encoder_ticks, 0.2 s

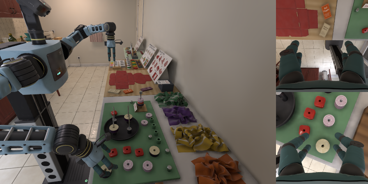R joints 102 111 -122 117 -94 44 -108, 391 -437 933, 46 20 -86, 38 -93 -1, 64, tips 19 -40 131, 19 40 131, -19 40 131, -19 -40 131. L joints 143 68 -124 113 113 -98 131, 402 303 1170, 0 0 -100, 0 -100 0, 112, tips 19 66 131, 19 -66 131, -19 -66 131, -19 66 131. Torso joints 760. Base. Camera 455 -787 1444, 13 87 -48, 99 -14 2
3203,3313,659,3384,975,2549,821,64,19,-40,131,19,40,131,-19,40,131,-19,-40,131,3675,2823,637,3337,3332,935,3540,112,19,66,131,19,-66,131,-19,-66,131,-19,66,131,760,0,0,2048

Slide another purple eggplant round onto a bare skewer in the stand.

3196,3307,645,3377,964,2527,827,64,19,-40,131,19,40,131,-19,40,131,-19,-40,131,3676,2824,637,3338,3332,934,3540,112,19,66,131,19,-66,131,-19,-66,131,-19,66,131,760,0,0,2048
